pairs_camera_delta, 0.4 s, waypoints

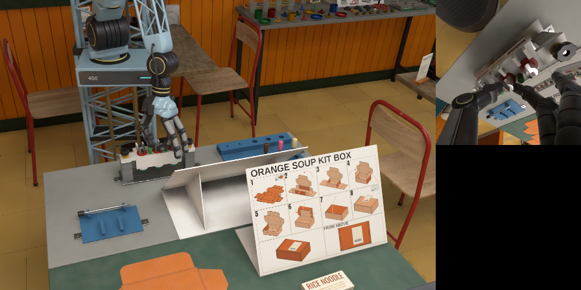R -209 -5 1552, -12 92 37, 92 25 -31, 15, tips 0 -21 175, 30 95 176, 0 17 178, -30 96 176. Base. Camera 1786, 3 -83 -55

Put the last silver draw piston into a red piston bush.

position x=+0 y=+0 z=+0 rotation rx=+0.1 ry=+0.0 rz=-0.1 grip=+9 thumb thumb_x=+0 thumb_y=-5 thumb_z=+0 index index_x=+0 index_y=+2 index_z=-1 middle middle_x=+0 middle_y=+5 middle_z=+0 ring ring_x=+0 ring_y=+2 ring_z=-1 | base forward=+0 left=+0 turn_left=+0.0
